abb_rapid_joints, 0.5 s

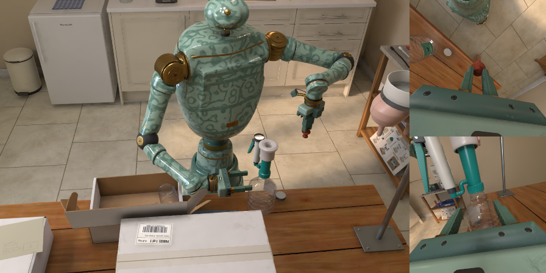R joints 7 27 -23 91 137 -59 -83, 423 -84 167, 32 95 0, 95 -32 0, 71. L joints 73 60 -71 131 122 -119 -60, 351 241 274, 1 0 -100, -18 98 -1, 19. Torso joints 389. Base. Camera 1347 -737 1285, -70 35 -63, 44 90 1
T_ROB_R: MoveAbsJ [7.1,26.8,-22.9,91.4,137.0,-59.2,-82.9], vmax, fine, tool0;
T_ROB_R: g_MoveTo 70.8;
T_ROB_L: MoveAbsJ [72.9,60.0,-70.8,131.3,122.2,-119.3,-60.2], vmax, fine, tool0;
T_ROB_L: g_MoveTo 19.5;
Set_torso [389.4];
Set_base [0.0,0.0,0.0];

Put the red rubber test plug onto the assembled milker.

T_ROB_R: MoveAbsJ [0.4,37.2,-18.7,111.3,134.5,-51.7,-73.3], vmax, fine, tool0;
T_ROB_L: MoveAbsJ [74.5,56.4,-67.4,118.0,138.9,-112.5,-62.5], vmax, fine, tool0;
T_ROB_L: g_MoveTo 18.3;
